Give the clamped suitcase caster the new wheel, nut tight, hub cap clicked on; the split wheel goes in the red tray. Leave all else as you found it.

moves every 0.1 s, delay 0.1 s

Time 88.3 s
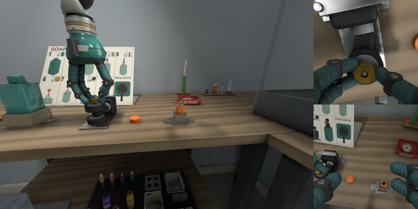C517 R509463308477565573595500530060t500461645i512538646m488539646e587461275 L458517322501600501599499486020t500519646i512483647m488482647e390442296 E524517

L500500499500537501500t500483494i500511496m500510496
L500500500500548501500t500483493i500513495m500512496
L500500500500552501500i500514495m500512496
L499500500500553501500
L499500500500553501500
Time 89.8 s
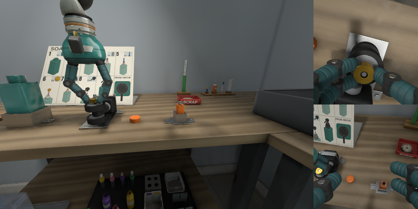C517 R509463308477565573595500530060t500461645i512538646m488539646e587461275 L457517322501600500402501479016t500517645i512484646m488484646e390442295 E524517

L501500500500553501500
L501500499500553501500
L501500499500553501500e499503501
L501500499500554501500
L500500499500554501500
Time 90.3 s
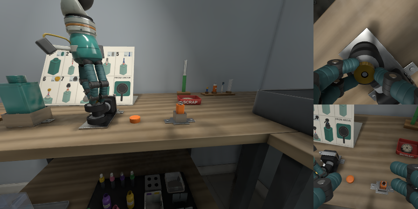C517 R509463308477565573595500530060t500461645i512538646m488539646e587461275 L457517322501600500422500563016t500517645i512484646m488485646e390442296 E524517

L501500499500553501500
L501500499500553501500
L500500499500553501500
L500500499500553501500
L500500499500553501500
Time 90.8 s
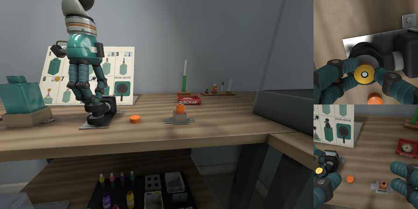C517 R509463308477565573595500530060t500461645i512538646m488539646e587461275 L458518322501600500520500598016t500517645i512484646m488485646e390442296 E524517

L500500499500550501500t500487495i500510496m500509497
L500500499501529501500t500496499i500503499m500503499
L500500499501507500500t500501500i500499500m500499500
L500500500500497500500t500502500i500498500m500498500
L500499500500492500500t500503500i500497500m500496500
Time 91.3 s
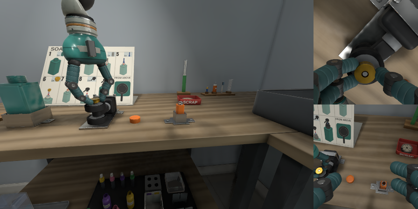C517 R509463308477565573595500530060t500461645i512538646m488539646e587461275 L458518322501600501568499574019t500519646i512483646m488484646e390442296 E524517

L500499500500475499500i500497500m500496500
L499500500500456499500i500497500e499503500
L499500501500447499500m500497500
L499500501500446499500t500501500
L500500500500446499500i500499500
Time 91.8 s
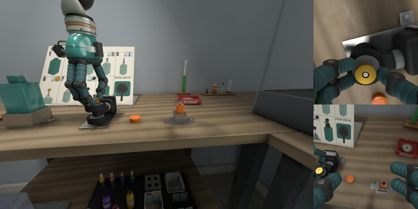C517 R509463308477565573595500530060t500461645i512538646m488539646e587461275 L457517322500600500518500598025t500522646i512479646m488480647e390442296 E524517

L500500499499445499500
L500500500500445499500
L499500500500445499500
L499500500500446499500
L499500499500446499500e499503500
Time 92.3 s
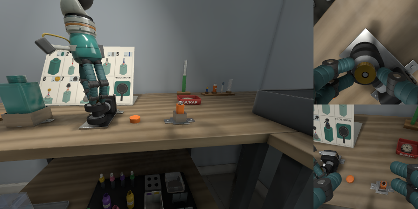C517 R509463308477565573595500530060t500461645i512538646m488539646e587461275 L457517322501600500419500558027t500523646i512478647m488478647e390441296 E524517

L500500499500446499500
L500500499500445499500
L501499500500445499500
L500500500499445499500
L500500500500446499500
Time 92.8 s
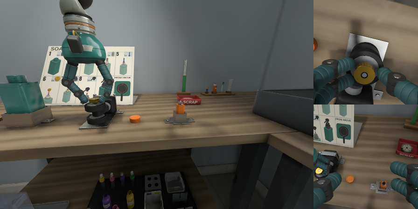C517 R509462308477565573595500530060t500461645i512538646m488539646e587461276 L457517322501600500408501461027t500523646i512478647m488478647e390442296 E524517

L500500499500446499500
L501500499500446499500
L501500500500445499500e500502501
L501500500500445499500
L500500500500445499500
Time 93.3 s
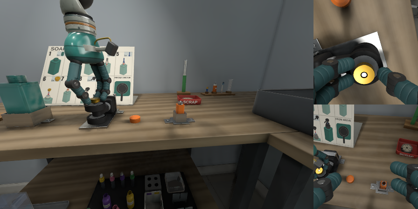C517 R509463308477565573595500530060t500461645i512538646m488539646e587461276 L458517322501600500484500401027t500523646i512478647m488478647e390441296 E524517

L501500500500446499500
L500500500500446499500
L500500501500445499500
L501500500500445499500
L501500500500446499500
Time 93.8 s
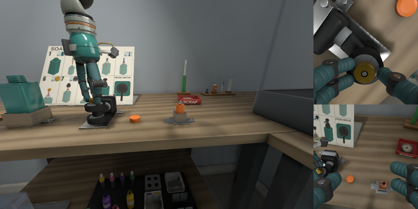C517 R509462308477565573595500530060t500461645i512538646m488539646e587461276 L458517322501600500569500428027t500523646i512478647m488478647e390441296 E524517

L500500501500450499500e498502500
L500500501500468499500
L500500500500488500500
L500500500
hold
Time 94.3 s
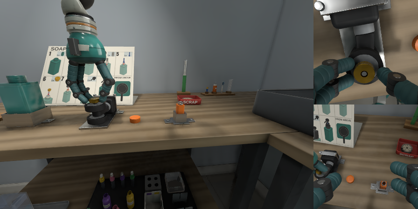C517 R509463308477565573595500530060t500461645i512538646m488539646e587461275 L458517322501600500599499489027t500523646i512478647m488478647e390441296 E524517

L500500500500500500500t500495500i500504500m500504500
L500500500500498500500i500505500m500505500
L500501500500497500500t500495500i500505500
L500501500500496500500i500505500m500505500
Li500501500m500501500
L500500500500509500500t500492497i500505498m500505498
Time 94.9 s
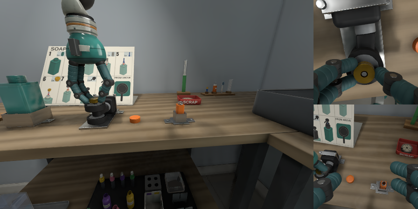C517 R509463308477565573595500530060t500461645i512538646m488539646e587461276 L458517322500600500600500492020t500519646i512482647m488482647e390441296 E524517

L500501500500523500500t500486494i500510496m500509496
L500501499500537501500t500482492i500513495m500513495
L499500499500548501500
L499500500500553501500i500513495
L499500500500554501500
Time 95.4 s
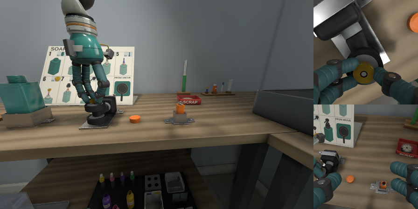C517 R509463308477565573595500530060t500461645i512538646m488539646e587461276 L458517322500600500584500445016t500517645i512483646m488484646e390441296 E524517

L500500500500554501500
L500500500500554501500
L500500500500553501500e497504500
L500500500500554500500
L500500500500554501500
